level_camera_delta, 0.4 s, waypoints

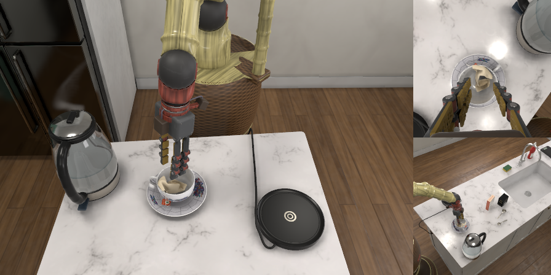R -91 661 561, -11 99 -9, -66 -1 75, 46. Camera 788, 0 71 71, 100 0 0

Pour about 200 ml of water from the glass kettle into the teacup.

R489472495514473506500
